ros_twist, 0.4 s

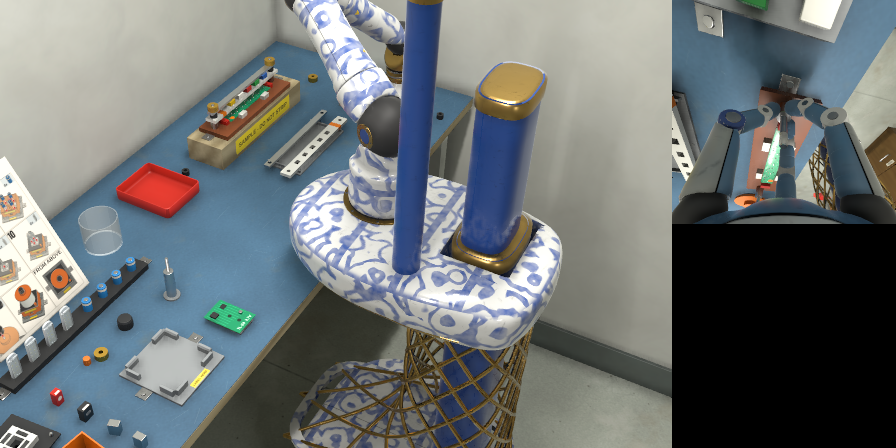R 227 -403 36, 0 1 -100, -96 28 0, 12, tips 0 -14 147, 13 2 145, -9 11 146. Base. Camera -530 1265 1275, 37 -67 -64, -87 -48 0

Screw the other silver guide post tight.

twist: {linear: {x: 0.001, y: 0.000, z: 0.002}, angular: {x: 0.00, y: 0.00, z: 0.00}}
gripper: {position: 0.015}
thumb: {thumb_x: 0.000, thumb_y: -0.034, thumb_z: 0.015}
index: {index_x: 0.037, index_y: -0.006, index_z: 0.014}
middle: {middle_x: -0.023, middle_y: 0.051, middle_z: 0.022}
cmd_vel: {linear: {x: 0.000, y: 0.000}, angular: {z: 0.000}}
